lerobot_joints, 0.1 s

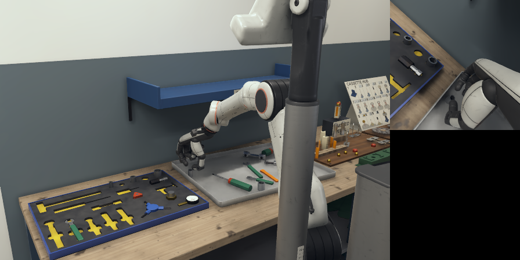R joints 6 22 91 18 38 -53, 750 5 860, 3 1 -100, 95 31 3, 16, tips 24 40 154, 24 92 156, 9 62 105, -14 57 94, -30 55 84. Torso joints 343. Base. Camera -507 545 1436, 87 -39 -29, -41 -91 -1
{"j1.pos": 6.0, "j2.pos": 22.3, "j3.pos": 91.3, "j4.pos": 18.0, "j5.pos": 38.1, "j6.pos": -52.6, "grip.pos": 11, "thumb_x.pos": 24.1, "thumb_y.pos": 40.3, "thumb_z.pos": 154.2, "index_x.pos": 24.3, "index_y.pos": 92.4, "index_z.pos": 156.2, "middle_x.pos": 9.3, "middle_y.pos": 62.0, "middle_z.pos": 104.7, "ring_x.pos": -14.2, "ring_y.pos": 57.3, "ring_z.pos": 94.1, "little_x.pos": -30.2, "little_y.pos": 55.4, "little_z.pos": 84.3, "t1.pos": 343.5, "forward.pos": 0.0, "left.pos": 0.0, "turn_left.pos": 0.0}

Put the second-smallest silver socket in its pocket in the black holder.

{"j1.pos": 6.1, "j2.pos": 22.7, "j3.pos": 91.6, "j4.pos": 18.7, "j5.pos": 37.5, "j6.pos": -53.3, "grip.pos": 11, "thumb_x.pos": 24.2, "thumb_y.pos": 40.7, "thumb_z.pos": 154.2, "index_x.pos": 24.2, "index_y.pos": 92.0, "index_z.pos": 156.0, "middle_x.pos": 9.2, "middle_y.pos": 62.2, "middle_z.pos": 104.3, "ring_x.pos": -14.3, "ring_y.pos": 57.5, "ring_z.pos": 93.8, "little_x.pos": -29.8, "little_y.pos": 55.3, "little_z.pos": 84.3, "t1.pos": 343.5, "forward.pos": 0.0, "left.pos": 0.0, "turn_left.pos": 0.0}
